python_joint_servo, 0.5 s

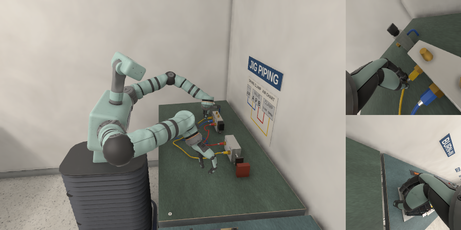R joints 132 99 -109 127 -140 103 -115, 492 -363 213, -1 0 -100, 71 -70 0, 25, tips 13 20 105, 17 58 105, 3 58 105. L joints 111 55 -118 73 -123 98 -79, 628 366 52, -1 0 -100, 2 -100 0, 0, tips 6 -32 105, 18 -42 106, 4 -45 106. Torso joints 141. Base. Camera 355 -1027 781, 2 90 -44, 100 -5 -5
right.servo_j([2.302, 1.732, -1.894, 2.213, -2.450, 1.803, -2.007])
right.gripper.move(0.025)
right.move_thumb(0.013, 0.020, 0.105)
right.move_index(0.017, 0.058, 0.105)
right.move_middle(0.003, 0.058, 0.105)
left.servo_j([1.937, 0.965, -2.066, 1.275, -2.153, 1.704, -1.374])
left.gripper.move(0.000)
left.move_thumb(0.006, -0.032, 0.105)
left.move_index(0.018, -0.042, 0.106)
left.move_middle(0.004, -0.045, 0.106)
torso.move(0.141)
base.move(0.000, 0.000, 0.000)

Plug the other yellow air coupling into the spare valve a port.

right.servo_j([2.301, 1.730, -1.894, 2.211, -2.450, 1.801, -2.007])
right.gripper.move(0.024)
right.move_thumb(0.012, 0.021, 0.104)
right.move_index(0.018, 0.058, 0.105)
right.move_middle(0.004, 0.058, 0.106)
left.servo_j([1.934, 0.961, -2.066, 1.264, -2.149, 1.703, -1.383])
left.gripper.move(0.020)
left.move_thumb(0.013, -0.021, 0.104)
left.move_index(0.018, -0.058, 0.105)
left.move_middle(0.003, -0.058, 0.105)
base.move(-0.001, 0.000, 0.001)
